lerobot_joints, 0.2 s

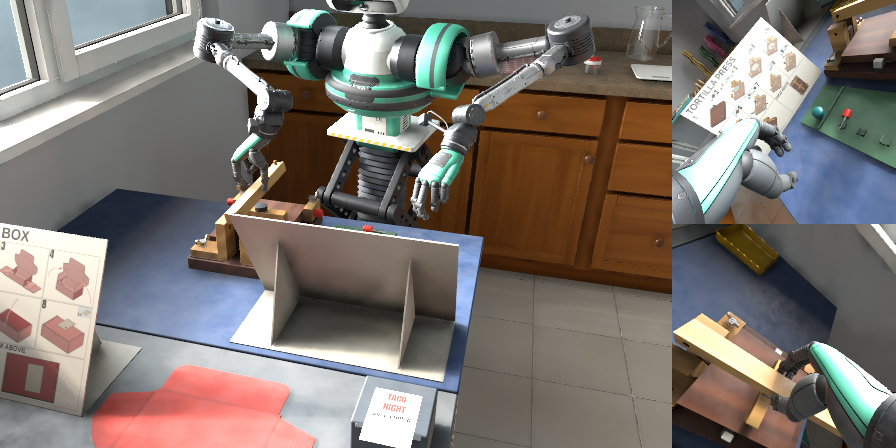R joints 110 27 -109 100 85 -94 147, 487 -88 903, -5 25 -97, 24 -94 -25, 24, tips 15 26 124, 24 65 126, 7 65 125, -10 43 56, -22 41 51. L joints 34 111 -43 136 70 -33 36, 399 328 910, 0 1 -100, -98 21 0, 30, tips 15 -24 124, 24 -69 125, 6 -69 126, -10 -40 66, -22 -39 59. Torso joints 233. Base. Camera 1609 800 1542, -76 -45 -46, -51 86 0
{"right_j1.pos": 109.6, "right_j2.pos": 27.1, "right_j3.pos": -108.8, "right_j4.pos": 99.6, "right_j5.pos": 85.3, "right_j6.pos": -93.7, "right_j7.pos": 147.1, "right_grip.pos": 25, "right_thumb_x.pos": 15.0, "right_thumb_y.pos": 25.8, "right_thumb_z.pos": 124.3, "right_index_x.pos": 24.4, "right_index_y.pos": 64.8, "right_index_z.pos": 125.6, "right_middle_x.pos": 6.5, "right_middle_y.pos": 65.5, "right_middle_z.pos": 124.7, "right_ring_x.pos": -10.3, "right_ring_y.pos": 42.7, "right_ring_z.pos": 55.6, "right_little_x.pos": -21.8, "right_little_y.pos": 41.5, "right_little_z.pos": 51.0, "left_j1.pos": 34.3, "left_j2.pos": 111.1, "left_j3.pos": -43.2, "left_j4.pos": 135.5, "left_j5.pos": 70.1, "left_j6.pos": -33.3, "left_j7.pos": 35.7, "left_grip.pos": 31, "left_thumb_x.pos": 15.2, "left_thumb_y.pos": -24.4, "left_thumb_z.pos": 124.3, "left_index_x.pos": 24.0, "left_index_y.pos": -68.9, "left_index_z.pos": 125.0, "left_middle_x.pos": 6.3, "left_middle_y.pos": -69.4, "left_middle_z.pos": 125.8, "left_ring_x.pos": -10.1, "left_ring_y.pos": -40.3, "left_ring_z.pos": 66.2, "left_little_x.pos": -21.6, "left_little_y.pos": -38.7, "left_little_z.pos": 59.3, "t1.pos": 233.0, "forward.pos": 0.0, "left.pos": 0.0, "turn_left.pos": 0.0}

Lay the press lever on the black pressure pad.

{"right_j1.pos": 110.5, "right_j2.pos": 22.3, "right_j3.pos": -111.2, "right_j4.pos": 98.0, "right_j5.pos": 84.4, "right_j6.pos": -96.7, "right_j7.pos": 149.6, "right_grip.pos": 10, "right_thumb_x.pos": 19.0, "right_thumb_y.pos": 53.0, "right_thumb_z.pos": 115.3, "right_index_x.pos": 22.0, "right_index_y.pos": 50.2, "right_index_z.pos": 120.8, "right_middle_x.pos": 5.8, "right_middle_y.pos": 54.8, "right_middle_z.pos": 120.2, "right_ring_x.pos": -10.6, "right_ring_y.pos": 42.6, "right_ring_z.pos": 55.6, "right_little_x.pos": -21.3, "right_little_y.pos": 41.5, "right_little_z.pos": 51.0, "left_j1.pos": 34.1, "left_j2.pos": 110.9, "left_j3.pos": -43.4, "left_j4.pos": 135.4, "left_j5.pos": 69.8, "left_j6.pos": -33.1, "left_j7.pos": 35.7, "left_grip.pos": 31, "left_thumb_x.pos": 15.4, "left_thumb_y.pos": -24.4, "left_thumb_z.pos": 124.3, "left_index_x.pos": 24.0, "left_index_y.pos": -68.9, "left_index_z.pos": 125.0, "left_middle_x.pos": 6.3, "left_middle_y.pos": -69.5, "left_middle_z.pos": 125.7, "left_ring_x.pos": -10.2, "left_ring_y.pos": -40.1, "left_ring_z.pos": 65.6, "left_little_x.pos": -21.4, "left_little_y.pos": -38.7, "left_little_z.pos": 59.3, "t1.pos": 234.1, "forward.pos": 0.0, "left.pos": 0.1, "turn_left.pos": 0.0}
